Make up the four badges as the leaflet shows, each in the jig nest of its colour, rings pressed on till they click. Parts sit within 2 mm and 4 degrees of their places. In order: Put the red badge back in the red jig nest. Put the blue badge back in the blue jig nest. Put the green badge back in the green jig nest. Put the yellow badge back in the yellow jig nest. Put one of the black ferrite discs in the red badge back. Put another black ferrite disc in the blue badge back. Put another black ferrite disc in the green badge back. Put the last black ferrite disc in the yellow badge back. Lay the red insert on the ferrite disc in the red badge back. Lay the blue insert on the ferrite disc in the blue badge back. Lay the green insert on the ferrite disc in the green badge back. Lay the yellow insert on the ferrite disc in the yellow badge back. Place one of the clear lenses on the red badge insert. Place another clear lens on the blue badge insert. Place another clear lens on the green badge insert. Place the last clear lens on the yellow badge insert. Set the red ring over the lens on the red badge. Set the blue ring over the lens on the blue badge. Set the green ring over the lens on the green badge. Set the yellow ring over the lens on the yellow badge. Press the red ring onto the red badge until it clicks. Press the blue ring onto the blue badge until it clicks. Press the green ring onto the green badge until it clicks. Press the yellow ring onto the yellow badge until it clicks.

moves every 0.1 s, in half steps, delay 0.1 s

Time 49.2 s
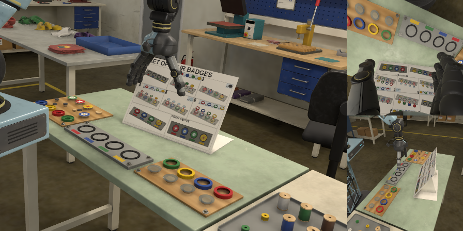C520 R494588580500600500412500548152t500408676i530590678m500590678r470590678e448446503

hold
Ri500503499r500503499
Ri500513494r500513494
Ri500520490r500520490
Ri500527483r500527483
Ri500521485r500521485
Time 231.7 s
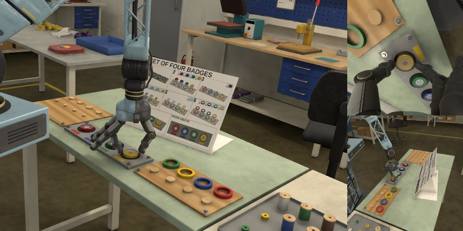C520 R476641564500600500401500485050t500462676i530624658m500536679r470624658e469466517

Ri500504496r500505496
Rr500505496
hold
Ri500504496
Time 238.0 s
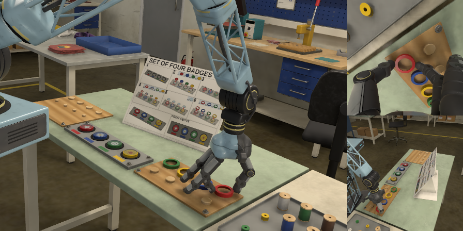C520 R550641513500600500401500485052t500461676i530614666m500537678r470618663e497482462

hold
hold
Rr500498501
hold
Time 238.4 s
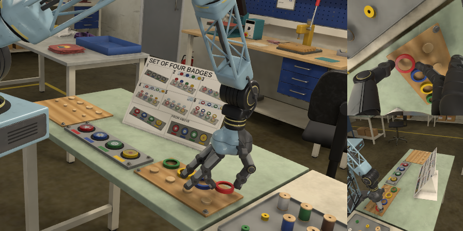C520 R550640513500600500401500485052t500461676i530618663m500537678r470618663e496481461

R494496503r500497502
R486488508r500497502
R468484522
R445486538
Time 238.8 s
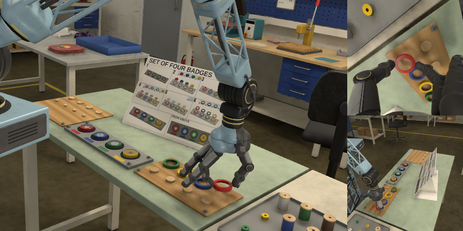C520 R548638514500600500401500486052t500461676i530618663m500537678r470614665e495480462

R425490551
R413494559
R409498564
R410500565
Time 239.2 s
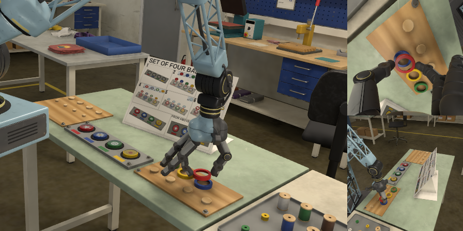C520 R529636528500600500401500486052t500461676i530618663m500537678r470614666e489472474

R410500568
R410500568
R410500568
R413500571
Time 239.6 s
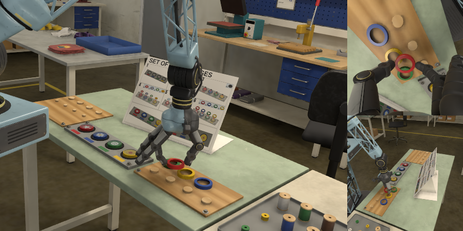C520 R509636543500600500401500486052t500461676i530618663m500537678r470614666e482467489

R413500571
R413500571
R416498571
R416500571
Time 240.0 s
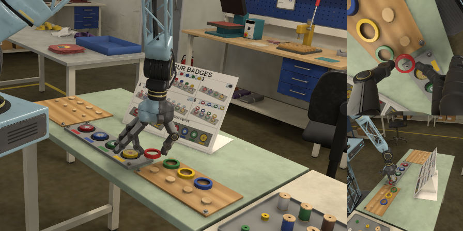C520 R490636558500600500401500486052t500461676i530618663m500537678r470614666e474465505

R414500572
R416500574
R416498574
R416500574
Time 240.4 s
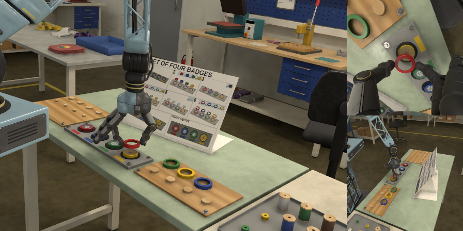C520 R474636572500600500401500486052t500461676i530618663m500537678r470614666e468465516

R416500574
R417500575
R417500575
R417500575
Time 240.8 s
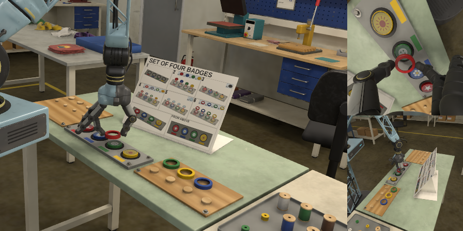C520 R453636591500600500401500486052t500461676i530618663m500537678r470614666e456467533

R418500574
R420500575
R427502568
R439504557
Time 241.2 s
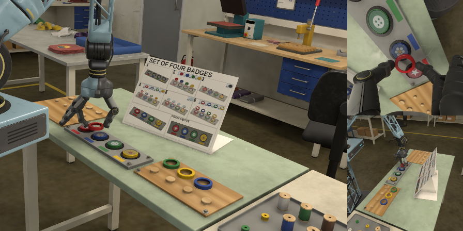C520 R438637605500600500401500485052t500461676i530618663m500537678r470614666e449469542

R456508541
R475510526
R488510511
R497508503
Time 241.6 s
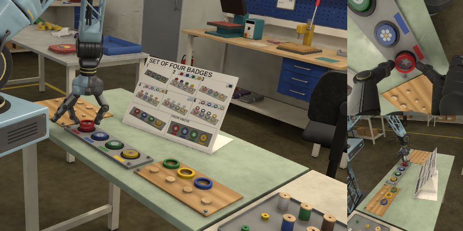C520 R429639613500600500401500485052t500461676i530618663m500537678r470614666e443473549

R500506500
hold
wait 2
R501502499
R501506499
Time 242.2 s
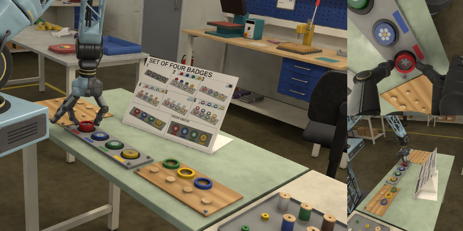C520 R429640613500600500401500485052t500461676i530618663m500537678r470614666e443474550

R500508500
R500508500
R500506500
R500506500
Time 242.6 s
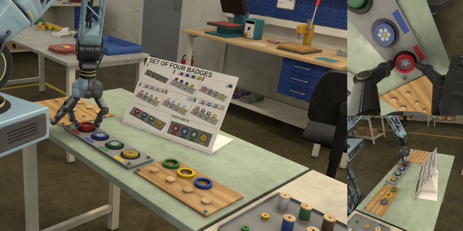C520 R429641613500600500401500485052t500461676i530618663m500537678r470614666e443475551

hold
R500502500t500502500m500497499
Rt500501500m500499500
R500500500t500499500m500501500
hold
R500498500t500499500m500501500
Rt500498500m500501500
R500496500t500497500m500503500
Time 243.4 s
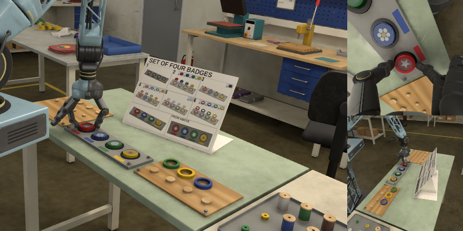C520 R429642613500600500401500485055t500460676i530618663m500538678r470614666e443475552

hold
Ri500503497r500505496
Ri500505496r500508494
Rr500508494
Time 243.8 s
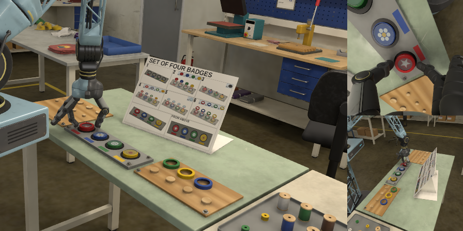C520 R429641613500600500401500485059t500458676i530618663m500541678r470614665e443475551

R500498500r500506495
R500488500i500505496r500504497
R503478497t500498500m500501500
R512478486t500497500m500502500r500501499
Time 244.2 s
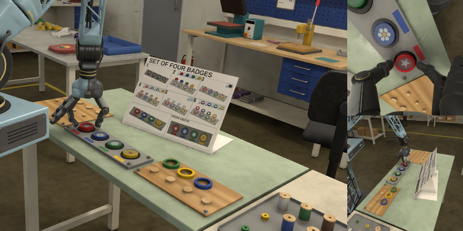C520 R429640613500600500401500485060t500458676i530622660m500541678r470624658e443474551

R525486474
R545492458
R563494441
R574496430
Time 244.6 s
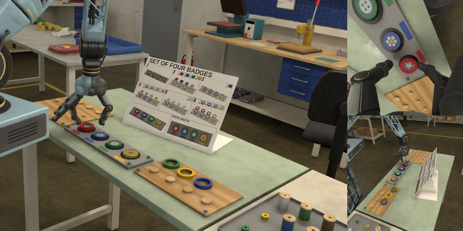C520 R437637606500600501401500485064t500456676i530624657m500542678r470624657e448469543

R580500428
R583500425
R583500425
R583500425
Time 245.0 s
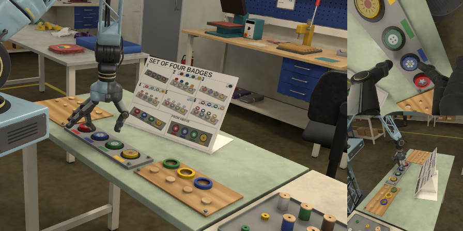C520 R452636592500600501401500485064t500455676i530624657m500542678r470624657e455467534

R582500426
R583500428
R584500426
R584500426
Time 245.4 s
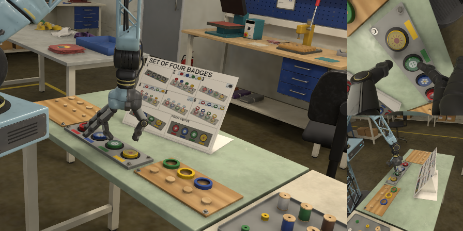C520 R472637574500600500401500485064t500455676i530624657m500542678r470624657e467465517

R584500429
R584500429
R586500431
R586498431
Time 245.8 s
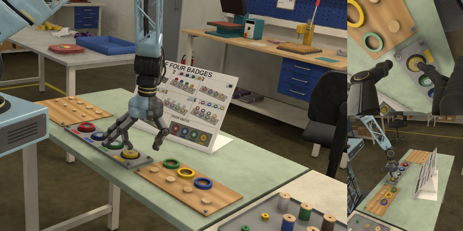C520 R491637558500600500401500485064t500455676i530624657m500542678r470624657e477466502

R587500432
R588500434
R590500432
R590500432
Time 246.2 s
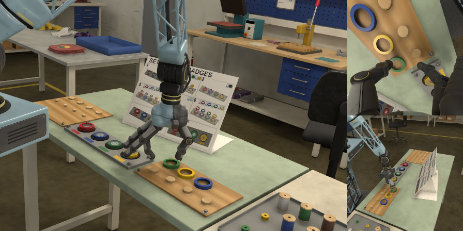C520 R508636545499600500401499485064t500455676i530624657m500542678r470624657e483468490

R588500436
R581504443
R572506451
R552508465
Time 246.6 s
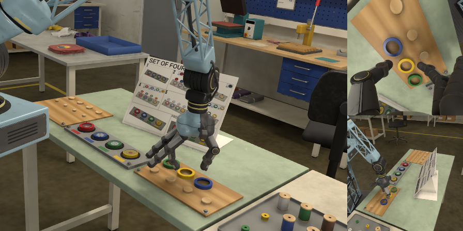C520 R527637531499600500401499485064t500455676i530624657m500542678r470624657e489473476

R533508477
R519508488
R511508495
hold
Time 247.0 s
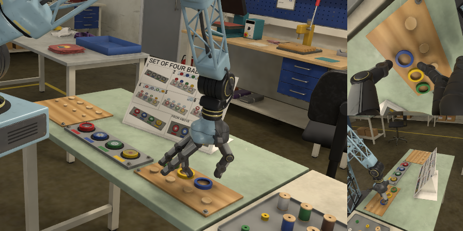C520 R536639525499600500401499485064t500455676i530624657m500542678r470624657e493477471

R500502500
hold
hold
hold
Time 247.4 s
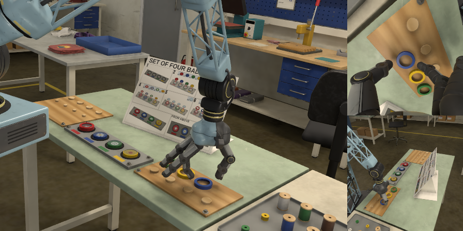C520 R536639525500600500401500485064t500455676i530624657m500542678r470624657e493477471

R499504499
R497508497
R497510497
R499508499
R500508500
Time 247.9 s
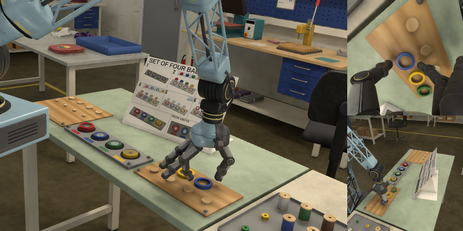C520 R536641525500600500401500485064t500455676i530624657m500542678r470624657e493478472

R500510500
R500510500
R500508500
R499508501
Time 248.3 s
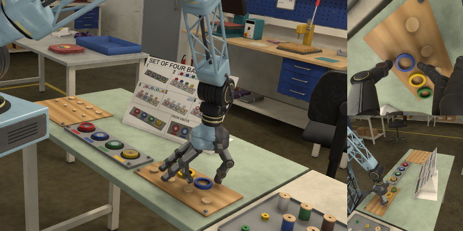C520 R536643525500600500401500485064t500455676i530624657m500542678r470624657e494479473

R499506501
R500506500
R500504500
R500500500
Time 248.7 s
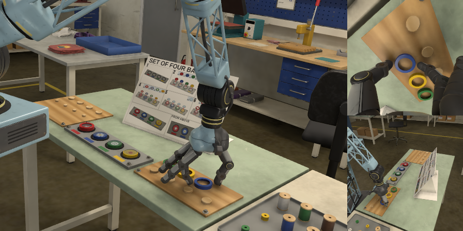C520 R536644525500600500401500485064t500455676i530624657m500543678r470624657e495480473

hold
Rm500501500
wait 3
R499500499t500502500m500498500
Rt500505500m500495500
hold
Rt500505500m500495500
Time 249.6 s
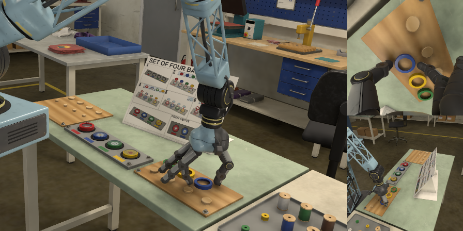C520 R536644525500600500401500485060t500458676i530624657m500540678r470624657e495479473

Rt500505500m500495500
Rt500505500m500495500
Rt500501500m500499500
Rt500502499i500497502m500496499r500497503
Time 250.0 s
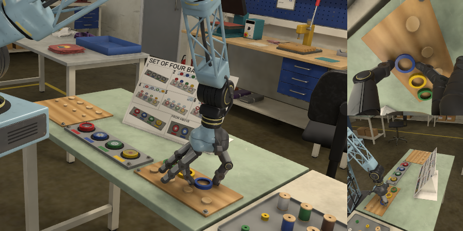C520 R536644525500600500401500485053t500461676i530624657m500537678r470624657e495479473

R500498500i500495504r500493506
R500492500t500503499i500494505m500495499r500493506
R500486500t500503500i500494505
R500480500i500494505r500496503
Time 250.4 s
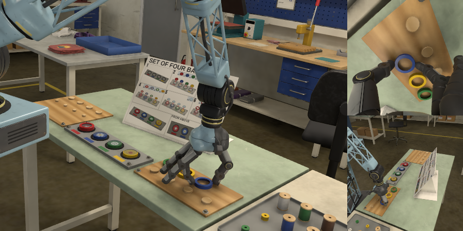C520 R536643525500600500401500485052t500461676i530619662m500537678r470618662e494478472

R500478500
R500486500
Rr500497502
hold
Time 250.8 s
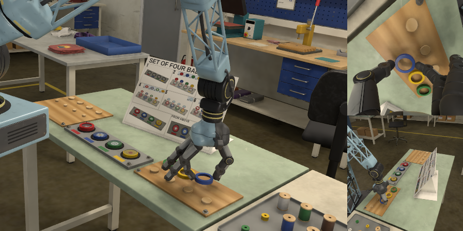C520 R536640525500600500401500485052t500461676i530614666m500537678r470615665e493477471

hold
R491492505
R481484512
R458484526
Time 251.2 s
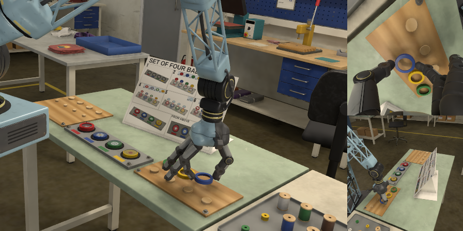C520 R535639525500600500401500485052t500461676i530614666m500537678r470613666e491475472

R437488538
R422492551
R413496559
R409498564
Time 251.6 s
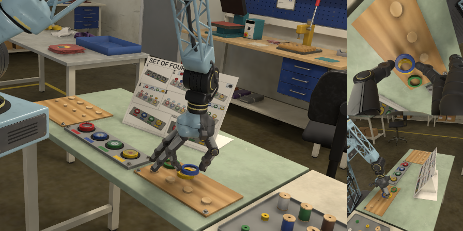C520 R520636534500600500401500486052t500461676i530614666m500537678r470613666e485469483

R409500564
R412500566
R413500568
R413500568
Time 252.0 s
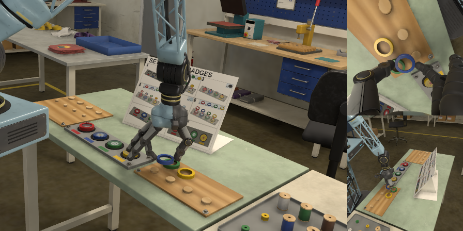C520 R501636549500600500401500486052t500461676i530614666m500537678r470613666e478466498

R414500567
R416500568
R416500571
R417500572
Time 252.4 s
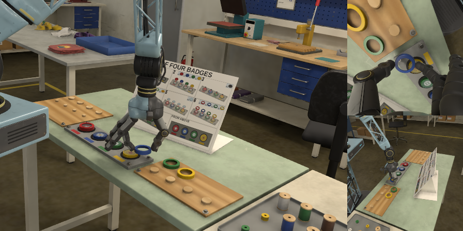C520 R485636562500600500401500486052t500461676i530614666m500537678r470613666e471464509

R417500572
R418500571
R418500571
R418500574
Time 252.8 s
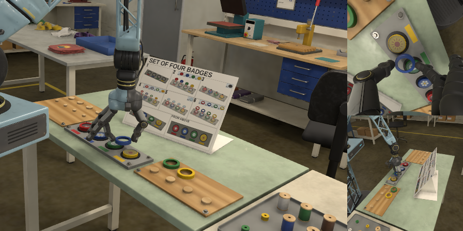C520 R464636580500600500401500486052t500461676i530614666m500537678r470613666e460465527

R421500571
R433504560
R450506547
R469510529
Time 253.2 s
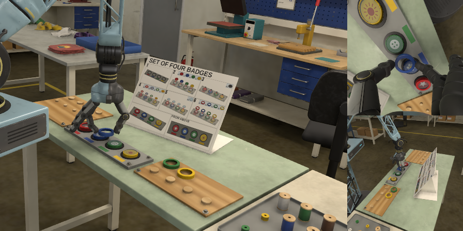C520 R448637594500600500401500486052t500461676i530614666m500537678r470613666e452467537

R482510516
R493510507
R499506501
R501504499
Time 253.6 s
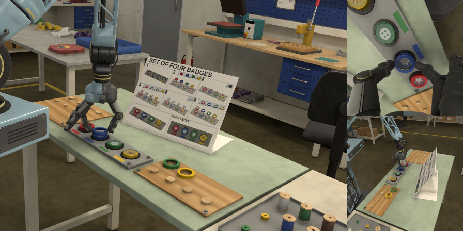C520 R445639597500600500401500485052t500461676i530614666m500537678r470613666e451469540

hold
hold
hold
R501502499
R501506499
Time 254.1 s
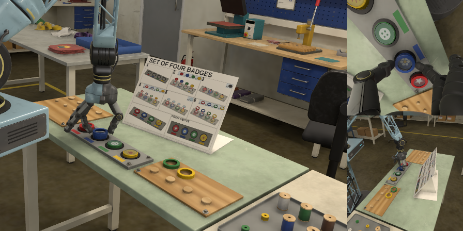C520 R445640597500600500401500485052t500461676i530614666m500537678r470613666e451469540

R500510500
R500510500
R499506499
R499504499
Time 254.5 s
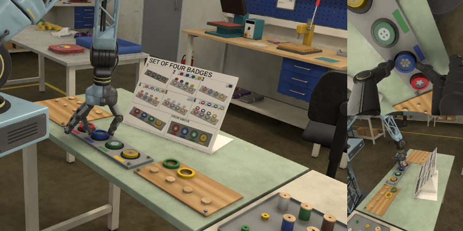C520 R445641597500600500401500486052t500461676i530614666m500536678r470613666e452470541

R500504500
Rm500497500
Rt500501500m500499500
Rt500499500m500500499
